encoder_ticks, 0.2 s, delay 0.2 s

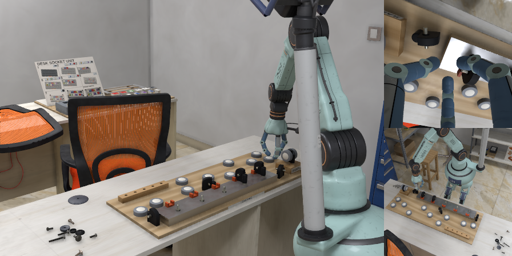R joints 31 19 114 9 38 -119, 359 -225 123, 1 0 -100, 16 99 0, 27, tips 0 -21 146, 19 11 147, -18 10 146. Torso joints 214. Base. Camera -651 1129 748, 71 -64 -30, -67 -75 2
2402,2265,3343,2153,2484,699,27,0,-21,146,19,11,147,-18,10,146,214,0,0,2048

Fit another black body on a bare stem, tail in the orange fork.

2457,2331,3297,2165,2473,378,27,0,-22,146,19,11,147,-18,10,147,214,0,0,2048
